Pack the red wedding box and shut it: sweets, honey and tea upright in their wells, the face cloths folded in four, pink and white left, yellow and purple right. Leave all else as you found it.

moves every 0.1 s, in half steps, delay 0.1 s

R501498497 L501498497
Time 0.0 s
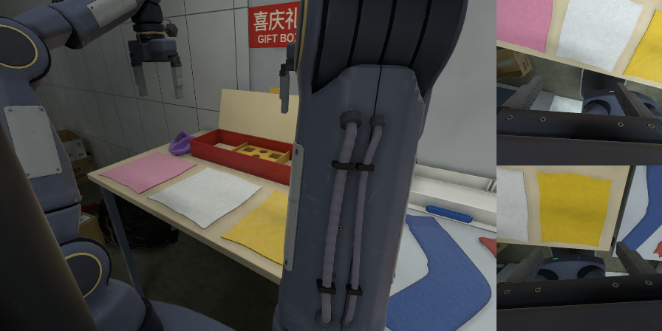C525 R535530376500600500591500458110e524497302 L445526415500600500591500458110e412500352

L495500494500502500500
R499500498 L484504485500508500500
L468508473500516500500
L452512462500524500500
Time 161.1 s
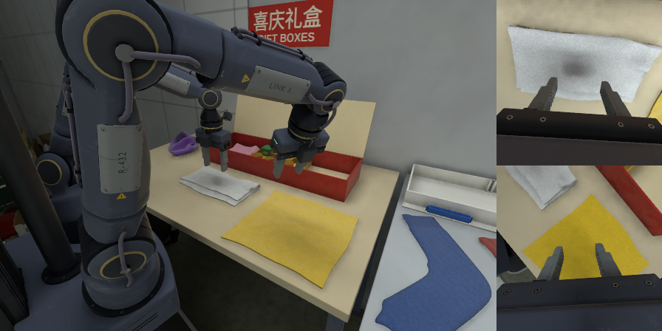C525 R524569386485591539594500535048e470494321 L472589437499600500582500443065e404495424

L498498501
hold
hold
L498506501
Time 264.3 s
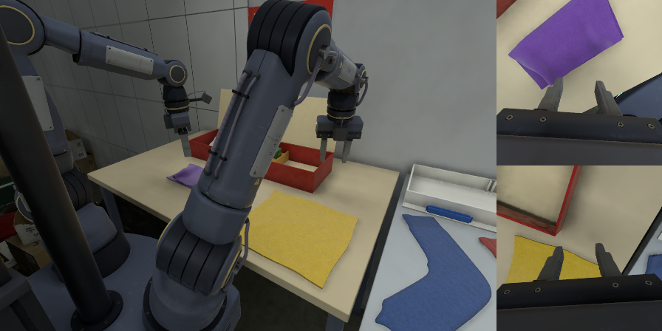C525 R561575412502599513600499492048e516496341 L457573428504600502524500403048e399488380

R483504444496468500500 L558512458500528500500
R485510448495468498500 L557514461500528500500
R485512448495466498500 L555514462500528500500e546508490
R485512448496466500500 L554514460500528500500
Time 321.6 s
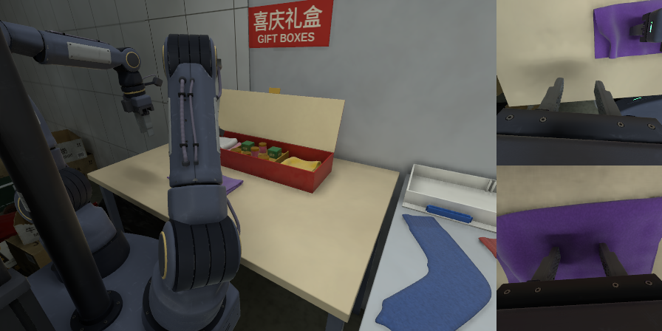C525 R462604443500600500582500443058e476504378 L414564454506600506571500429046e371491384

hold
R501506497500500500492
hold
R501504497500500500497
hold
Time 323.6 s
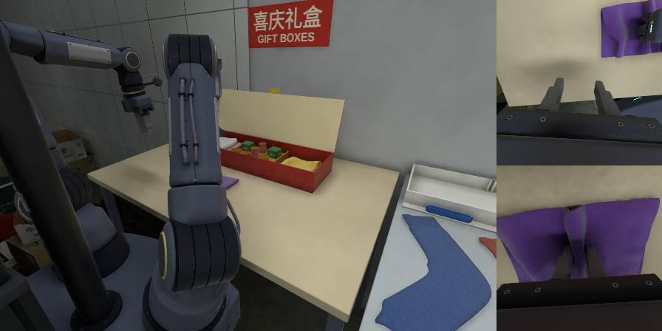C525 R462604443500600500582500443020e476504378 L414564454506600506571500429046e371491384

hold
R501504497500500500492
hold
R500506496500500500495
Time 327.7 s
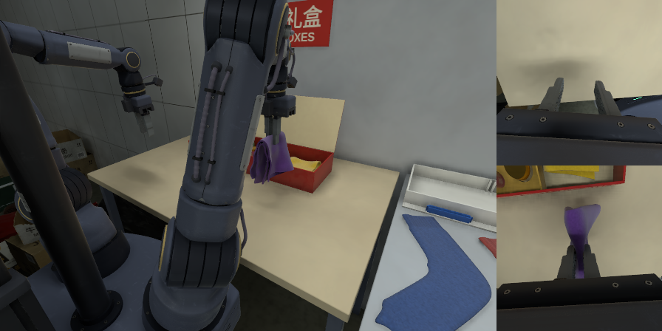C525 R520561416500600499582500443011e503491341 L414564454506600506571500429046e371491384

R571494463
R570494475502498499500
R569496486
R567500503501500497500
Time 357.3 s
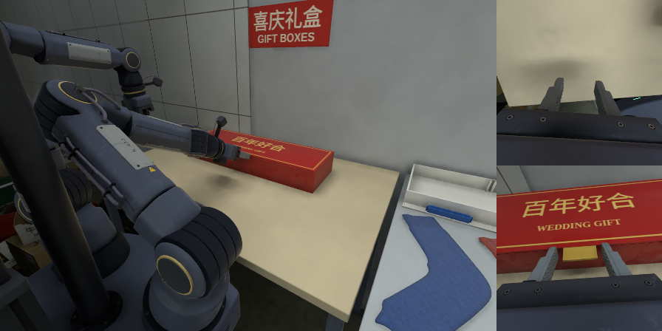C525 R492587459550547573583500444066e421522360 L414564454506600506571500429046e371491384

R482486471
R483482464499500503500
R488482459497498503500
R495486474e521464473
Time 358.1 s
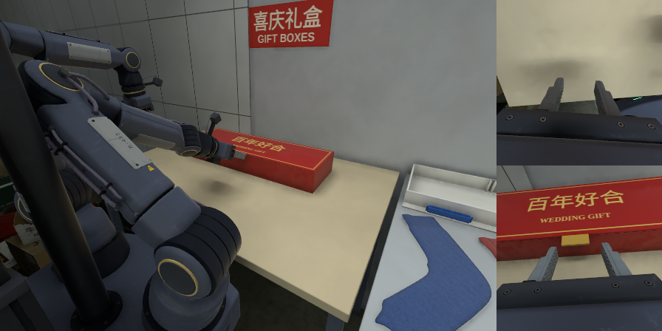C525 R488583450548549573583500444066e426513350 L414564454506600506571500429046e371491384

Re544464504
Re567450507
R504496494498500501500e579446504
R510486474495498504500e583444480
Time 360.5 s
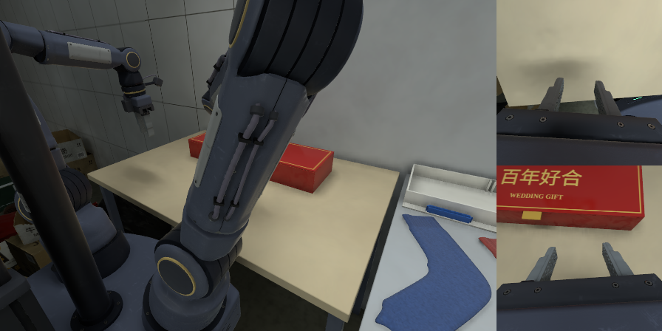C525 R505566418528575560591500458069e512495313 L414564454506600506571500429046e371491384

hold
hold
hold
hold
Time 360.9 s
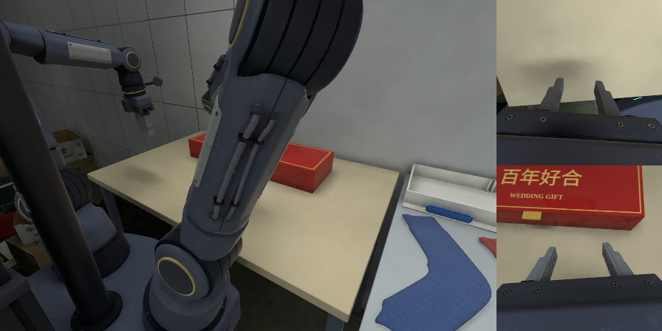C525 R505566418528575560591500458069e512495313 L414564454506600506571500429046e371491384

done
